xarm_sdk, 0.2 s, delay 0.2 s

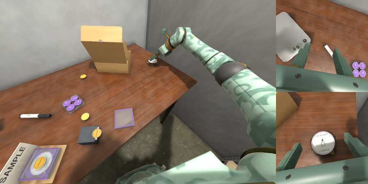R 767 -324 66, 53 37 -76, 56 -83 0, 97. L 495 453 224, 54 25 -80, 43 -90 0, 52. Base. Camera 228 -23 425, 59 -19 -79, -31 -95 0
right.set_servo_cartesian([767.5, -324.3, 66.3, -179.7, -40.3, 34.0])
right.set_gripper_position(746)
left.set_servo_cartesian([494.9, 452.8, 224.1, 180.0, -36.7, 25.3])
left.set_gripper_position(403)
base.move(0.0, 0.0, 0.0)

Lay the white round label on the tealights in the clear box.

right.set_servo_cartesian([774.0, -317.4, 36.0, -180.1, -39.9, 33.9])
right.set_gripper_position(576)
left.set_servo_cartesian([495.1, 453.1, 223.8, 180.0, -36.6, 25.3])
base.move(0.1, 0.2, 0.0)
